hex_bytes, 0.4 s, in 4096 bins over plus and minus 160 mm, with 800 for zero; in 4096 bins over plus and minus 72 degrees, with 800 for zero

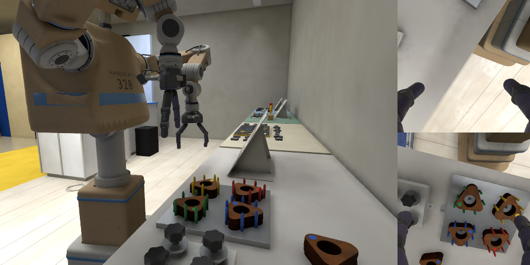R -71 85 584, 0 100 0, 11 0 99, 126, tips 0 -74 146, 0 74 147. L -28 217 953, 0 100 0, -96 0 -29, 102, tips 0 60 146, 0 -59 147. Base. Camera 352, 0 17 99, 100 0 0

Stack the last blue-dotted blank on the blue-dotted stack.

8058087FD8008008000008008008008008008007F98047FF80080080030D8008008008008008008CC4FB954
